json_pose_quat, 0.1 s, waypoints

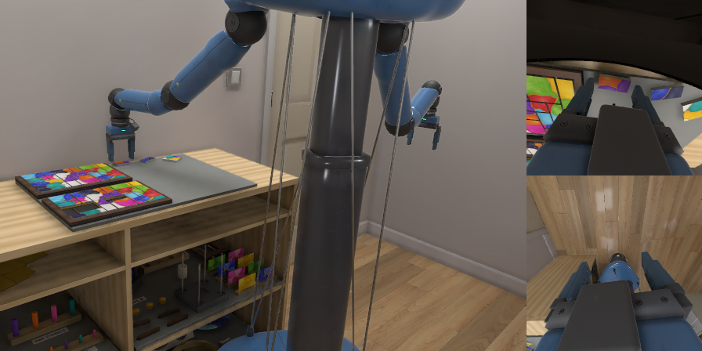R 403 -624 131, 0 0 -100, -78 -62 0, 94. L 561 570 44, 0 0 -100, 44 -90 0, 70. Base. Camera -1180 497 532, 92 -26 -30, -25 -97 6
{"right": {"position": [0.403, -0.624, 0.131], "rotation": [0.000, 0.901, -0.435, 0.001], "gripper": 0.094}, "left": {"position": [0.561, 0.570, 0.044], "rotation": [0.000, 0.974, 0.225, -0.001], "gripper": 0.070}, "base": [0.000, 0.000, 0.000]}

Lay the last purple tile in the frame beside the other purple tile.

{"right": {"rotation": [-0.001, 0.901, -0.435, 0.001]}, "left": {"position": [0.561, 0.571, 0.034], "rotation": [0.001, 0.975, 0.223, 0.001]}}
